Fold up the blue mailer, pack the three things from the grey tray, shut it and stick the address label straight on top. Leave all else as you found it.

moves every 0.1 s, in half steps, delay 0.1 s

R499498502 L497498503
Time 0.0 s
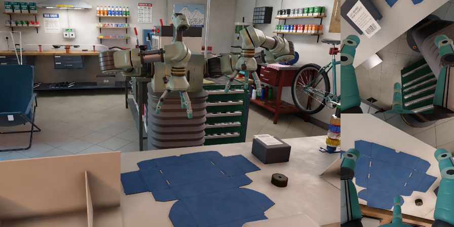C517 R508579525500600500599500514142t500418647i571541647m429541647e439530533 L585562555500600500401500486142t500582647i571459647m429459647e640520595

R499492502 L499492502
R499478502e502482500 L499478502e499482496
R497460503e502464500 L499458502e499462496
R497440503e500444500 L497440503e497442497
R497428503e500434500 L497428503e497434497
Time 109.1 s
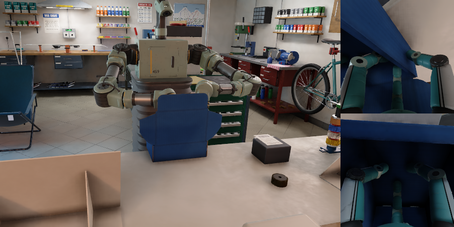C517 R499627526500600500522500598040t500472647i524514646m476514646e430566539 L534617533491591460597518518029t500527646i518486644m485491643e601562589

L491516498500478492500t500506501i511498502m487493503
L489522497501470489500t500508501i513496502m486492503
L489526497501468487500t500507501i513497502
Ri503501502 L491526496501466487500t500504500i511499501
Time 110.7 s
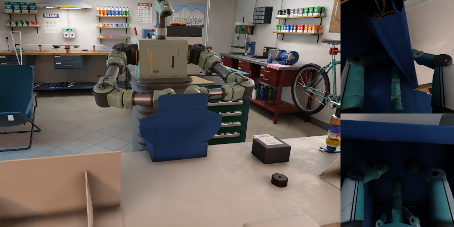C517 R499627526500600500522500597040t500472647i524514647m476514647e430566539 L533623532511591460590507542035t500530645i526487645m488488641e591565582

Rm493503502 L503494497500504498500i471512484m503511499
L503492497500506498500t500480493i470511483m503512499
Rt500500501i503502502 L501494498500506498500t500481493i478508488m504512498
L503496497499506496500t500478491i497505500m506513495
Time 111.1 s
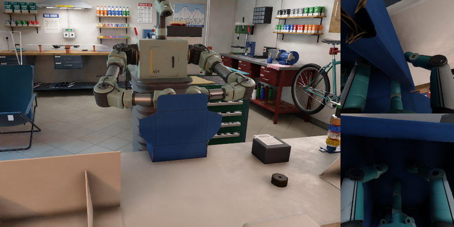C517 R499627526500600500522500597041t500471647i525513647m476513647e430566539 L535624532512591461592505540011t500522643i506495637m494492640e592564582

Rt500501500 L505498497499504496500t500478490i497506499m507514494
Rm494504502 L507500496499504496500t500478489i496507498m507515493
L509500494499504496500m507516492
Rt500501500i503502502 L511502493500506498500
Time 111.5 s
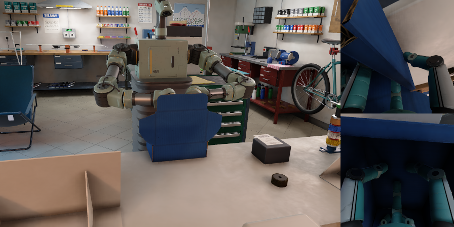C517 R499627526500600500522500598041t500471647i524514647m475513647e430566539 L535623532513591460593503537009t500520645i506495639m494492641e592564582

L511502495499506502500
L509502496498506507500t500479488i497508497m506517492
Ri505502502m496505502 L510502498497506511500
L508500498497506513500
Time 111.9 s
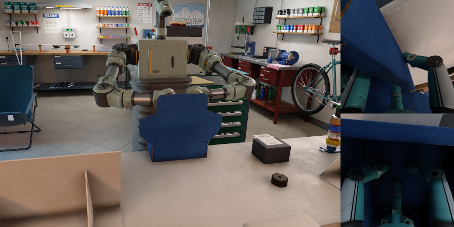C517 R499627526501600500522500597040t500472647i523514647m474513647e430566539 L536623532511591459594504534007t500518644i506495639m494493641e594564584

Rm497505502 L506500499495508514500t500482491i489506493m516510488
L506498499495508514500
L506498499495506514500t500483492i488508492m515511488
L503498497495506514500
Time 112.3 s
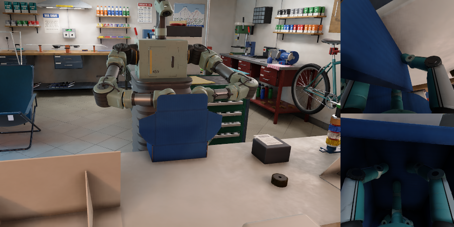C517 R499627526500600500523500597040t500472647i524514647m474513647e430566539 L537624532503591458595511531004t500515643i506495639m495494641e598566588

Ri505503502m497506502
Rm498506502 Lt500485492
Lm515513488
hold
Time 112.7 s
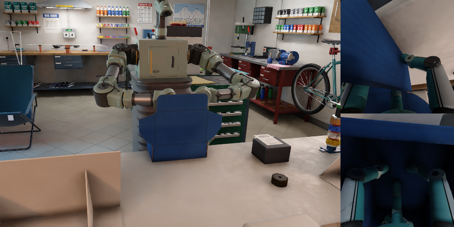C517 R499627526500600500523500597040t500472647i524514647m475513647e430566539 L537624532497590456595516528004t500514643i506494639m495493641e600566591

Ri505503501
Rm498506501
Rt500500499 L501500496499498496500t500489495i492507495m510510492
Ri505502502 L501500494495494489500t500492497i496504498m506508495
L499502494491492480500t500495498i499503499m504506496
Ri504502501m499504501 L500504492488490476500t500496499i501502501m502505498
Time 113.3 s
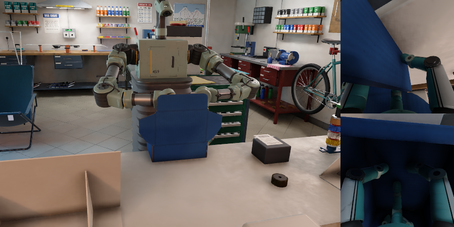C517 R499627526501600500523500597040t500472646i524514646m475514646e430566539 L537624532499590456595515529005t500514643i506494640m495493642e600566590

Rt500504499i496498499m505498499 L500504490482490476500t500497499i502501501m501505499
Rt500508497i490494496m511494496 L500506490477492481500t500498499i502500501m499504500
Rt500513496i484491494m517491493 L500506492476496487500t500496499i498502499
L501506494482498492500i500501500
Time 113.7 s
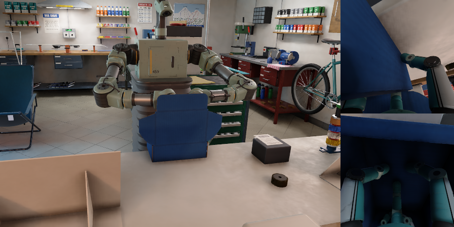C517 R499627526501600500522500597035t500476645i523512645m477512645e430567539 L537624531511586450594507533007t500515644i510494642m496493641e595568587

Rt500492504i508505504m492505504 Li500500501m498504501
Rt500487505 Lt500496499
Rt500484506
Rt500485505i509506503m491506503 Li499501500m499504500
